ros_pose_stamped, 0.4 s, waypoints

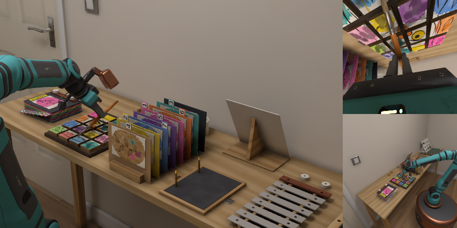R 498 65 89, 54 -20 -82, 35 94 0, 12. Camera -798 -1003 817, 79 47 -40, 51 -86 0
pose: {position: {x: 0.4985, y: 0.0649, z: 0.0890}, orientation: {x: 0.168, y: 0.939, z: -0.052, w: 0.297}}
gripper: {position: 0.0118}

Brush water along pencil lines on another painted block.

pose: {position: {x: 0.5069, y: 0.1154, z: 0.0906}, orientation: {x: 0.169, y: 0.938, z: -0.050, w: 0.299}}
gripper: {position: 0.0000}
